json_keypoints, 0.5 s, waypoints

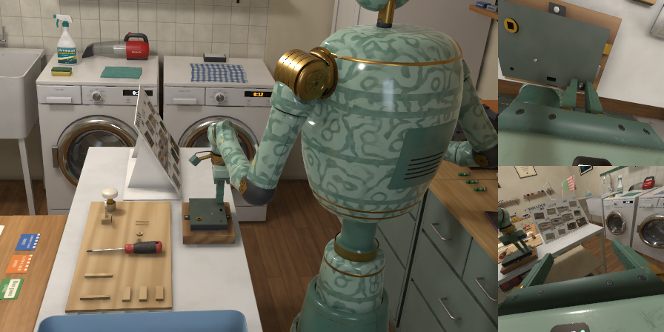R 332 -237 196, 80 58 -14, 58 -81 -1, 110. L 365 239 71, 0 0 -100, 89 -46 0, 16. Base. Camera -981 1098 910, 74 -53 -41, -56 -83 6
{"right": {"points": [235.4, -306.1, 213.5, 294.1, -184.0, 197.1, 369.7, -289.7, 195.4]}, "left": {"points": [364.9, 238.9, 191.1, 381.0, 230.8, 71.2, 349.5, 247.2, 71.1]}, "base": [0.0, 0.0, 0.000]}

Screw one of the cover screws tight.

{"right": {"points": [235.4, -306.0, 213.5, 294.1, -183.8, 197.1, 369.7, -289.6, 195.4]}, "left": {"points": [364.4, 238.1, 190.3, 380.5, 241.8, 70.4, 349.5, 235.6, 70.2]}}
